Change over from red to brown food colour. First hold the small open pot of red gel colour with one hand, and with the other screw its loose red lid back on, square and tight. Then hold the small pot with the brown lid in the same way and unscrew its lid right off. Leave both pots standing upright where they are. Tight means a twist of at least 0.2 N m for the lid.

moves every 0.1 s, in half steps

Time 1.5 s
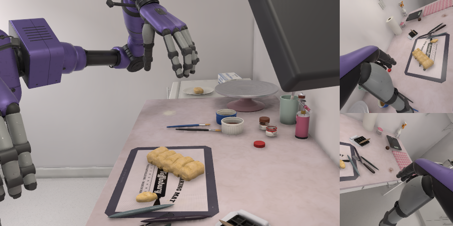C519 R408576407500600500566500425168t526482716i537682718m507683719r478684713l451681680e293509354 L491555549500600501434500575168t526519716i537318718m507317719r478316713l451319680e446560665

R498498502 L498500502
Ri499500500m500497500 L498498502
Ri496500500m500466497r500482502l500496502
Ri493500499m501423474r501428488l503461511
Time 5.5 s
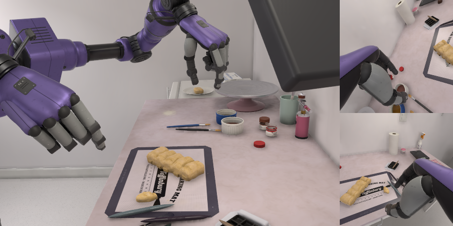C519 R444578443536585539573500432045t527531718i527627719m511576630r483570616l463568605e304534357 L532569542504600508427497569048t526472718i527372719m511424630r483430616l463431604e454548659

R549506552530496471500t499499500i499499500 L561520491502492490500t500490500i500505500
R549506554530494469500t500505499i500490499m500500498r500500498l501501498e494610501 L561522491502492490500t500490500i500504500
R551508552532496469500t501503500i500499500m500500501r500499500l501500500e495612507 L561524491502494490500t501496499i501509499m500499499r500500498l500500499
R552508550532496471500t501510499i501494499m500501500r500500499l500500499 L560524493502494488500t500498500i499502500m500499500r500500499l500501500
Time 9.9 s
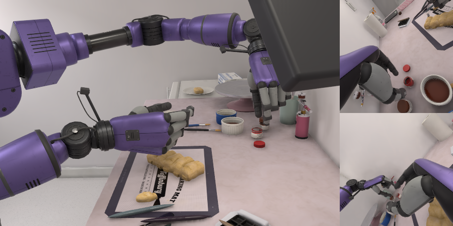C519 R501580502556500583583500444037t526538718i526626719m511576630r483570616l463568605e326600407 L582604537503600499497501600034t527460717i527376719m511424630r483430615l462432604e475525627

R498498502 L490492498502526509500
L480496498503516505500
L472496499
L473496501504498501500
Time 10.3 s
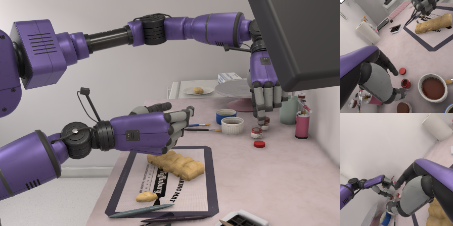C519 R501580501556500583583500444037t526538718i526626719m511576630r483570616l463568605e326600407 L578603536501600500507500600034t527460717i527376719m511424630r483430615l462432604e477523621

hold
hold
hold
hold
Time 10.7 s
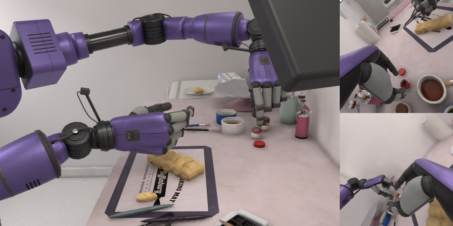C519 R501580501556500583583500444037t526538718i526626719m511576630r483570616l463568605e326600407 L577603536500600500506500600034t527460717i527376719m511424630r483430615l462432604e476523622

hold
hold
L495494503
hold
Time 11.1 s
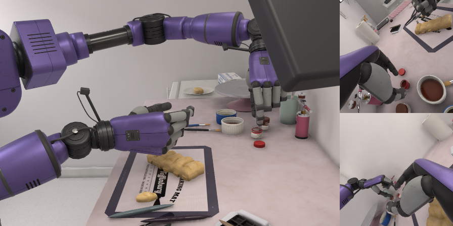C519 R501580501556500583583500444037t526538718i526626719m511576630r483570616l463568605e326600407 L577603536500600500506500600034t527460717i527376719m511424630r483430615l462432604e476523622

L493494505
hold
hold
L496512501t500497500i500502500
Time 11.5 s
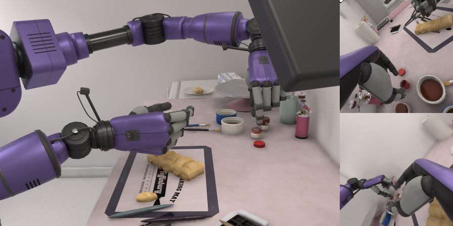C519 R501580501556500583583500444037t526538718i526626719m511576630r483570616l462568605e326600407 L577603536500600500506500600034t527460717i527376719m511424630r483430615l462432604e476523623

L496528499t500496500l501500500
L496536501t500487498i501511498m500500496r499499496l501499497
L497532504t500498500i500502500m500499500r499500500l501500500
L497522504498500500500t501490498i501510498m500500497r500500498l500500498
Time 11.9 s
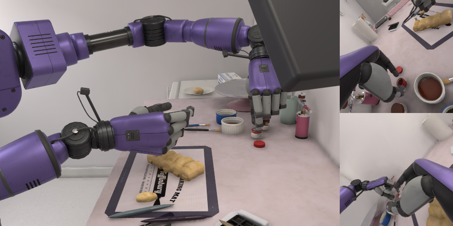C519 R501580501556500583583500444037t526538718i526626719m511576630r483570616l463568605e326600407 L577611536500600501507499600024t527452717i527381719m511424628r482430614l463431603e477525622

L496510501t500506501i499496501m500500503r500500502l500501502
Lt499505501i499497501
Lr500500502
hold
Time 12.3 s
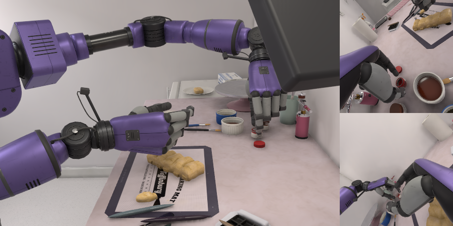C519 R501580501556500583583500444037t526538718i526626719m511576630r483570616l463568605e326600407 L576612536500600500507500600029t526456717i527379719m511424630r483430615l462432604e477525622

hold
hold
hold
hold
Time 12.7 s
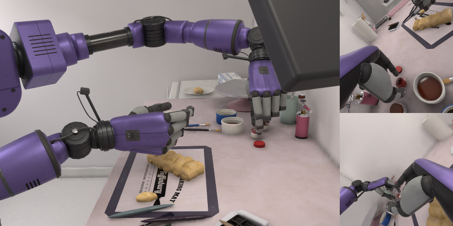C519 R501580501556500583583500444037t526538718i526626719m511576630r483570616l462568605e326600407 L576612536500600500507500600029t526457717i527379719m511424630r483430615l462432605e477525622

L497498504
hold
hold
L496496501
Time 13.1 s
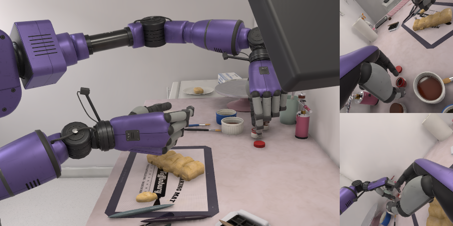C519 R501580501556500583583500444037t526538718i526626719m511576630r483570616l463568605e326600407 L577612536500600500507500600029t526457717i527379719m511424630r483430615l462432605e477525622

hold
Lt500491500i499508500
Lt500487500i500512500
Lt500488500i500513500
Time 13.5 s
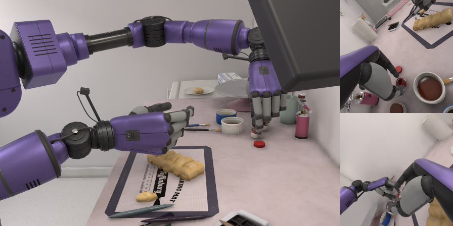C519 R501580501556500583583500444037t526538718i526626719m511576630r483570616l463568605e326600407 L577612536500600500507500600015t526447718i527388720m511424630r483430615l462432605e477525622

Lt500499500i500503499
Lt501494498i501507497m500500497r500500497l501499497
Lt501486496i502514496m500501494r500500495l501499495
Lt502480494i503517495m500501494r500500495
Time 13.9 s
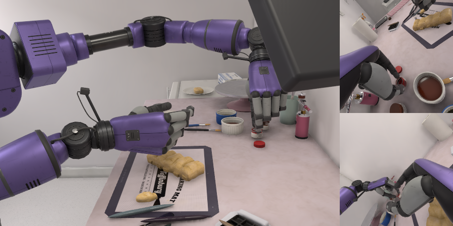C519 R501580501556500583583500444037t526538718i526626719m511576630r483570616l463568605e326600407 L577612536500600500507500600013t526446717i527390719m511424627r483430613l463431602e477525622

Lt502482495m500500494r500500495l501499496
Lt502481495i502518495m500500494r500499495l501499496
Lm500500494r500499495l501499496
Lm500500495r500499495l501499496
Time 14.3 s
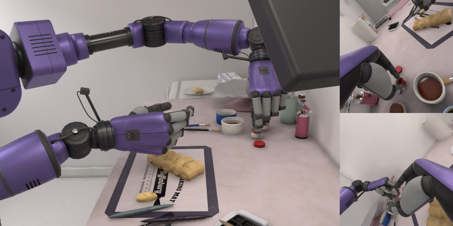C519 R501580501556500583583500444037t526538718i526626719m511576630r483570616l463568605e326600407 L577612536500600500507500600011t526445717i527391719m512424618r483429606l463430596e477525622

Lm500500495r499499495l500499496
Lm500500495r499499495l500499496
L493486503500502500500m500499495r499499496l500499496
L491468502
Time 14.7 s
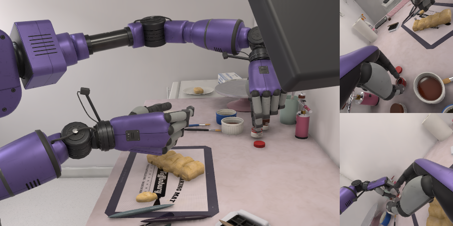C519 R502580501556500583583500444037t526538718i526626719m511576630r483570616l462568605e326600407 L576611536500600500507500600012t526445717i527391719m512423612r483428600l462428590e477525622

L482448499500502500500m500498497r500498498l500499498
L469436494500506500500
L455428490502510500500r499497499l500499499
L440424485502514502500
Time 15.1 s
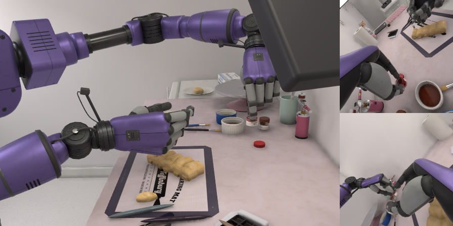C519 R501580501556500583583500444037t526538718i526626719m511576630r483570616l463568605e326600407 L569597533501600500512500599013t526445717i527391719m512422610r482426598l461427589e475523626

L428426481502518502500
L420430479501520504500
L417436479501520504500
L417440477501522506500
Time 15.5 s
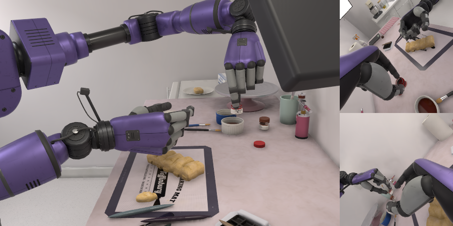C519 R501580501556500583583500444037t526538718i526626719m511576630r483570616l463568605e326600407 L553583528503600500526499597013t526445717i527391719m512422610r482425598l461427589e471521633

L413444476501524506500
L412448472501524506500
L410454471501522506500
L410458469501520508500
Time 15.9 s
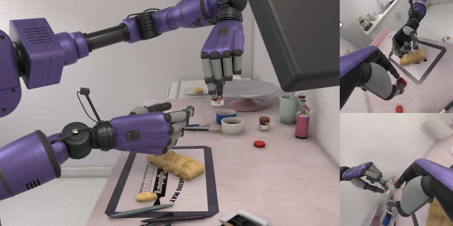C519 R501580501556500583583500444037t526538718i526626719m511576630r483570616l463568605e326600407 L534572521503600500542499591013t526445717i527391719m512422610r482425598l461427589e470520635

L408464467501520508500
L405468462499520506500
L408476461499516506500
L414486462499512506500
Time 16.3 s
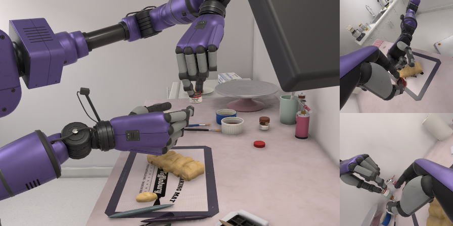C519 R501580501556500583583500444037t526538718i526626719m511576630r483570616l463568605e326600407 L515566512502600501553498585013t526445717i527391719m512422610r482425598l461427589e469518635

L428498462499510506500
L443508467
L460514474
L473518481
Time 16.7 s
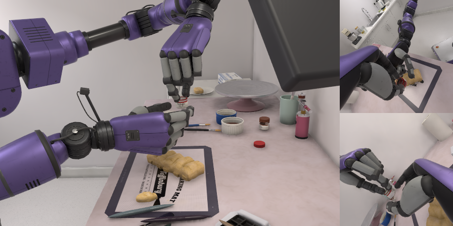C519 R501580501556500583583500444037t526538718i526626719m511576630r483570616l463568605e326600407 L505568505502600501556498583013t526445717i527391719m512422610r482425598l461427589e470516633

L482514489
hold
L496498501
Lt504481495m499499500r500499499
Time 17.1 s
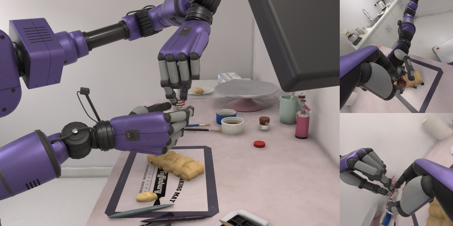C519 R501580501556500583583500444037t526538718i526626719m511576630r483570616l463568605e326600407 L503570503500600501556499583013t526445717i527391719m512422610r482425598l461427589e470516633

hold
hold
R496500499t500508500i500497501
R496500497t500515500i500489501
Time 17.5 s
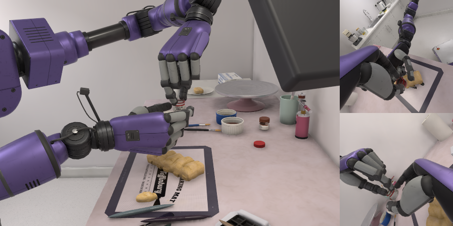C519 R501580501556500583583500444032t527542718i526625720m511576630r483570616l463568605e326600407 L503570503500600500556500583013t527445717i527391719m511421610r482425598l461427589e470517633

Rt500515500i500488500
Rt500513499i501485499
Rt500505500i500492500
Rt500505498i500493498m500500499r500500499l501500499
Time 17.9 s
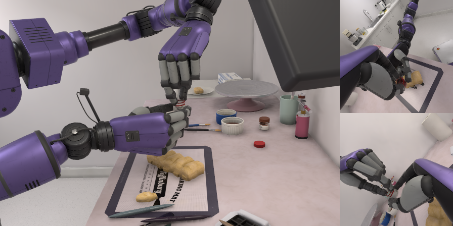C519 R501580501556500583583500444017t526552718i527615721m511576630r483570616l463568605e326600407 L503570504500600500556500583013t527445717i527391719m511421610r482425598l461427589e470517633

Rt501518495i502483495m500500495r500501496l501501496
Rt502529490i504472490m500499494r500500495l501501495
Rt503532490i505470490m500499494r500500495l501501496
Rt503532490i505469490m500500494r500500495l501501496
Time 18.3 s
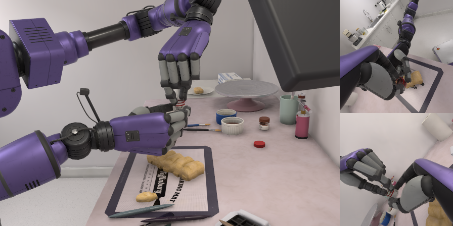C519 R501580501556500583583500444015t527554718i527613719m511576623r483570610l463570599e326600407 L503570503500600500556500583013t527445717i527391719m511421610r482425598l461427589e470517633

Rm500500494r500501495l501501496 Lt501482495
Ri504470490m500500495r500501495l501501496
Rm500500495r500501495l500501496
R495498503m500500495r499501495l500501496
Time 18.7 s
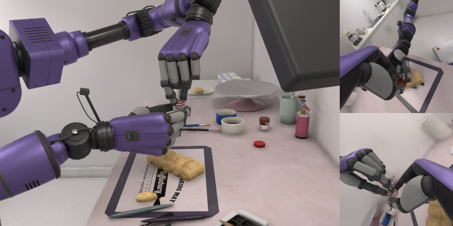C519 R501580501556500583583500444015t527553718i526613719m512576616r483571603l463571594e326600407 L503570503500600500556500583013t526445717i527391719m511421610r482425598l461427589e470517633

Rm500500495r499501495l500501496
Rm500501496r499502496l500501496
hold
Rm500502498r500503498l500501498
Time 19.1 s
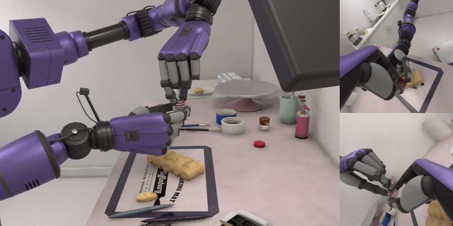C519 R501580501556500583583500444015t527554718i526613719m512577611r482573599l462573589e326600407 L503570503500600500556500583013t527445717i527391719m511421610r482425598l461427589e470517633

Lt501491498i501509498
Lt500499500i500501500l500500501
L502488502t500502500i500499500l500500501
L509470504500498500500t500503500i500498500l501500500
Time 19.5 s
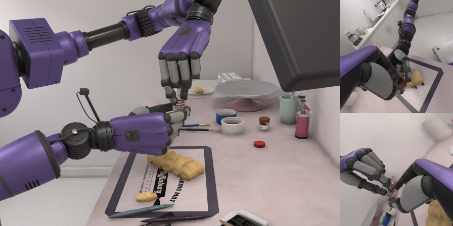C519 R501580501556500583583500444016t527553718i526613719m512578610r483575598l461573589e326600406 L504569504500600500555500583016t526447717i527389720m511421610r482425598l460427589e470516633

L529462507500490500500t500503500i500497500l501500500e512478468
L555470512500480500500t500508500i500492500m500501503r500501503l501501503
L576492516500470500500t500512500i499489500m500503511r501506506l502505505
R500500502 L594514519500460500500m500502508r500501508l501502505
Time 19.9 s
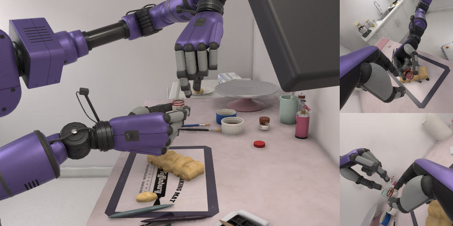C519 R501580501556500583583500444016t527553718i526613719m512578610r483575598l461573589e326600407 L517564506499600500540501592030t526457717i526378720m511423617r483429603l462430593e470515633

L600530520500450500500m500501513r500501505l501502509
L596538522500446498500i500499500r500501504l501501507
Rt501532489m499501499 L592544521501444494500m500500509r499499506l500500505
L588548518499442492500r499499506l501500503
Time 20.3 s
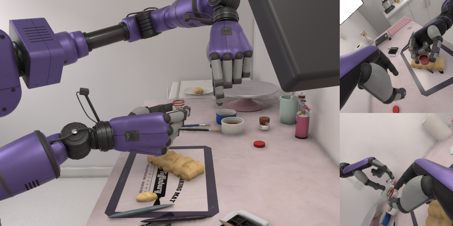C519 R501580501556500583583500444016t526554717i526613719m511579610r483575598l461573589e326600406 L539574510496600501499499600034t526460717i526375720m511424628r482428610l462431601e469518635

L586552518499442492500r500500504l501500503
L584556518498442491500r500501503
L582562517498444491500r500501502l501501502e505510493
L578568516499448492500r500501502e509504483
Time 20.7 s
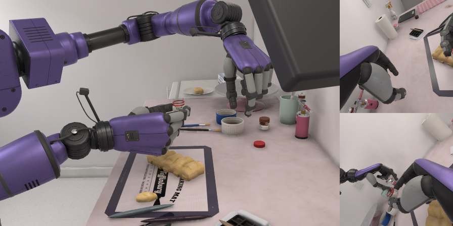C519 R501580501556500583583500444016t526554717i526613719m511579609r483575598l461573589e326600406 L558587513496600501456498590034t526460717i526375720m511424629r482429614l463432604e469522637

L572572515499456492500r500501502
L563572514498464491500
L549566511498474491500
L533558510499484492500
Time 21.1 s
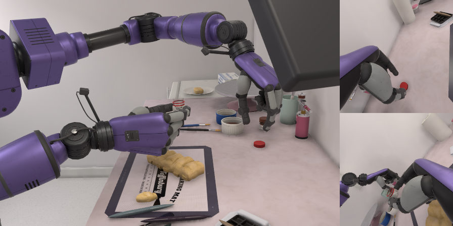C519 R501580501556500583583500444016t526554717i526613719m511579609r483575598l461573589e326600406 L571602516496600500436497577034t526460717i526375720m511424629r482430615l463432605e470522634

L519548508
L508538503
L502522502
L498508502
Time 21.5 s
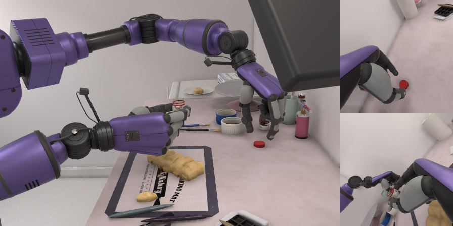C519 R501580501556500583583500444016t526554717i526613719m511579609r483575598l461573589e326600406 L574610516498600500435499576034t526460717i526375720m511424629r482430616l463432605e471523633

L493500503
hold
hold
L497512506498498498500t500498500i500503499
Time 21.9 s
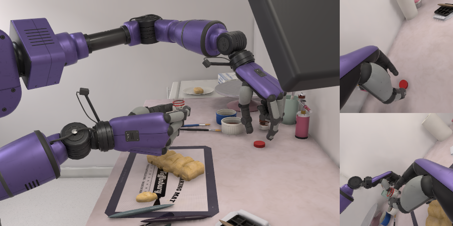C519 R501580501556500583583500444016t526554717i526613719m511579609r483575598l461573589e326600406 L574610516499600500435500576034t526460717i526375720m511424629r482430616l463432605e471524634

L497526506t501492499i501509498m500500498r500500497l501499497
L497534508t500497500i500503500m500500501r501500500l500500499
L497530504500500498500t500492499i500508499m500500497r500500497l500499497
L495520503t499500500i499499500m499500502r500500502l500500501
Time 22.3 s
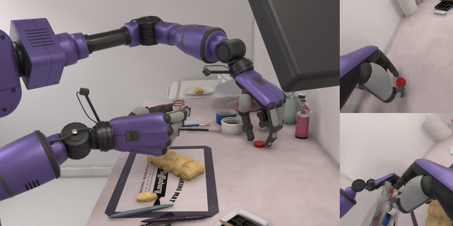C519 R501580501556500583583500444016t526554717i526613719m511579609r483575598l461573589e326601406 L574618516500600500434500575023t527453717i527383719m511424627r483430613l462431602e471525634

L495510503t499503501i499498501
L497504504
L497502504t500503501m500499501l501500501
hold
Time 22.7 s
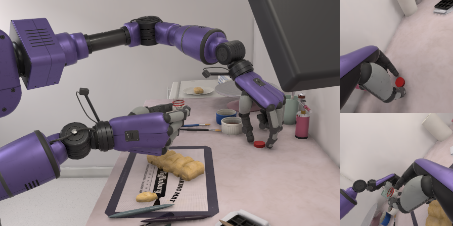C519 R501580501556500583583500444016t526554717i526613719m511579609r483575598l461573589e326600406 L574618516501600500434501575028t526456718i526379720m511424630r483430616l463432604e471525634

Lt500502500
Li500501499
hold
Lt500497500i500506499
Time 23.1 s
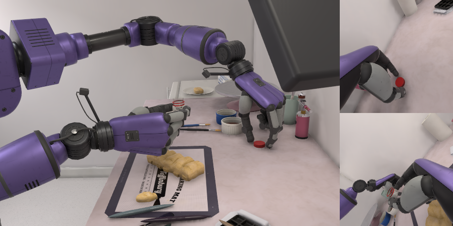C519 R501580501556500583583500444016t526554717i526613719m511579609r483575598l461573589e326601406 L574618516501600500434501575028t526456717i527379719m511424630r483430616l463432604e471525634

Lt500490500i500511500
Lt500489500
Lt500494500i500505500
Lm500500499r500500498l500500499
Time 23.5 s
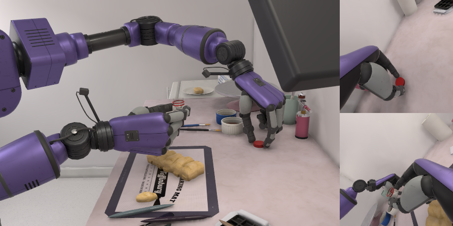C519 R501580501556500583583500444016t526554717i526613719m511579609r483575598l461573589e326601406 L574618516501600500434500575018t526450718i527388719m511424630r483430616l463432604e471525634

Lt501496499i500504499m500501494r500500495l501500495
Lr500500495
Lt501493499i500506499m500500494r500500495l501499496
Lm500500494r500499495l501499496
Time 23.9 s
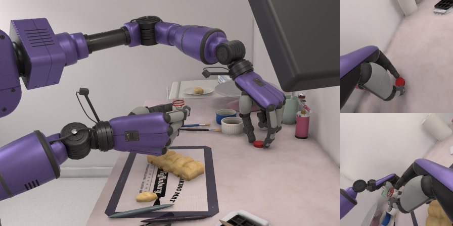C519 R501580501556500583583500444016t526554717i526613719m511579609r483575598l461573589e326601406 L574618516501600500434500575016t526449718i527389719m511424623r483430610l463431599e471525634

Lm500500494r500499495l501499496
Lm500500495r500499495l501499496
Lm500500495r499499495l500499496
R498500502504500503500 L495498503m500500495r499499495l500499496
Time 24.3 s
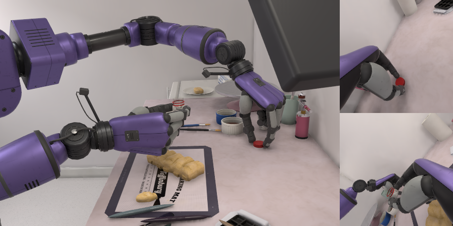C519 R501580501556500583583500444016t526554717i526613719m511579609r483575598l461573589e326601406 L574618516501600500434501575016t526449718i527389719m511424616r483429603l463429593e471525634

R498500502508500503500 L495492503m500499495r499499496l500499497
R498500502506500501500 L493474503m500498497r499498498l500499498
L487454502
L476438500500498500500
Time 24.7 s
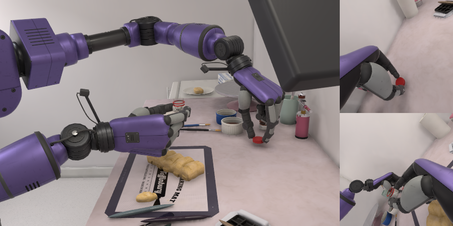C519 R501580501556497583583503444016t526554717i526613719m511579609r483575598l461573589e326602407 L573612516502600499434502575017t526448718i527389720m512422612r482427600l462428591e470526636

L464430497500496502500e504484489
L448422495502494502500
L436420492504494503500
L429418489504494503500
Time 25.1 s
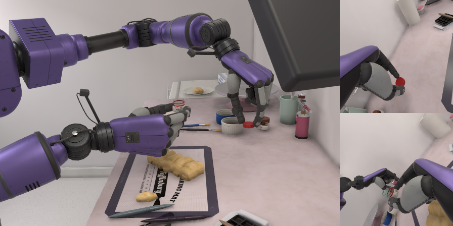C519 R501580501556497583583503444016t526554717i526613719m511579609r483575598l461573589e326602407 L562595514504600498429504571017t526448718i527389720m512422612r482427600l462428591e466529643

Rt503532490 L425422490503492505500
L423428490505492507500t500495499m500500501r500499500l501500501
L421432489505494507500
L417432489505494507500
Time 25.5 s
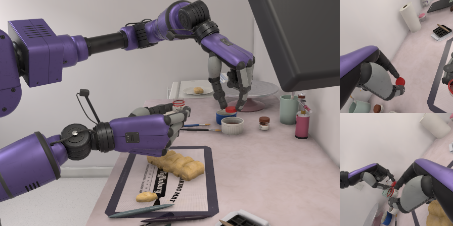C519 R501581501556497583583503444016t526554717i526613719m511579609r483575598l461573589e326602407 L545580511504600497424505565017t526448718i527389720m512422612r482427601l462428591e464531646

L415434488505492507500
L413436488505492507500
L411442486505494507500
R498498502 L409446485505496507500e515432464
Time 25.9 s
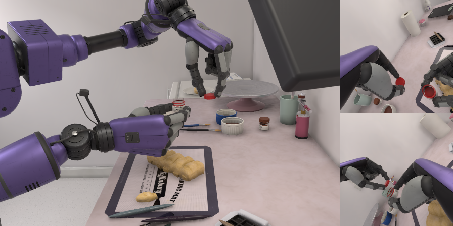C519 R501580501556497583583503444016t526554717i526613719m511579609r483575598l461573589e326602407 L527566508504600497419505558017t526448718i527389720m512422612r482427601l462428591e464529647

L407450485505496507500e515430460
L407460485505496507500
L413472486505498507500
L429492489505500507500
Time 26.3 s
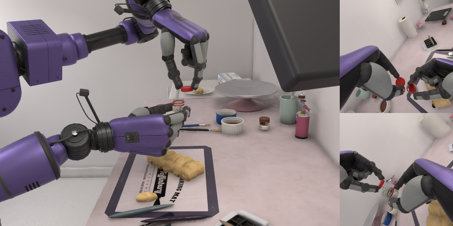C519 R501580501556497583583503444016t526554717i526613719m511579609r483575598l461573589e326602407 L508559504504600498416504555017t526448718i527389720m512422612r482427601l462428591e464523645

L447510492
L468522496
L484526501
L493516503
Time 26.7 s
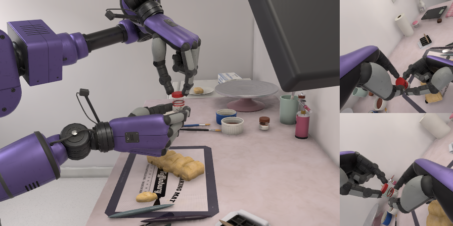C519 R501580501556498583583503444016t526554717i526613719m511579609r483575598l461573589e326602407 L502564503502600500417502555017t526448718i527389720m512422612r482427601l462428591e464521644

hold
hold
L499500504502500502500
L501504504501500504500
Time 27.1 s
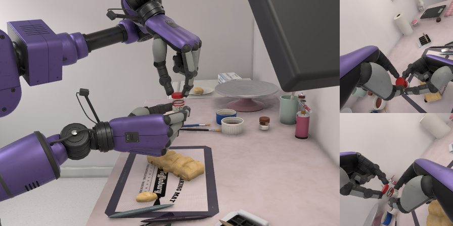C519 R501580501556498583583503444016t526554717i526613719m511579609r483575598l461573589e326602407 L502564503501600500417500555017t526448718i527389720m512422612r482427601l462428591e464521644

L502506502
hold
L495500503
L495500503
